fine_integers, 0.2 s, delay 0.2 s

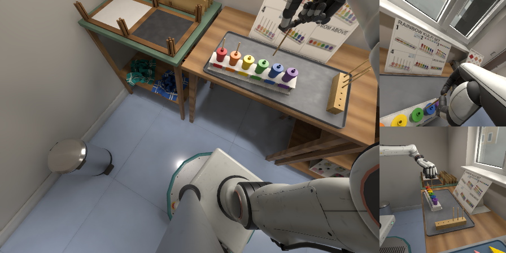R 563 227 241, 9 -6 -99, 87 -49 11, 0, tips 24 55 154, 26 78 157, 9 63 96, -14 58 85, -31 57 77. Base. Camera -16 193 550, 28 23 -93, 63 -78 0
56288,22677,24147,26231,15359,760,0,2413,5483,15405,2616,7751,15666,942,6278,9576,-1441,5833,8535,-3068,5715,7722,0,0,0

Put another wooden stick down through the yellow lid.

53869,29889,22715,26180,15678,753,0,2435,5754,15300,2657,7485,15546,927,6196,9618,-1470,5870,8516,-3006,5706,7706,-14,9,0
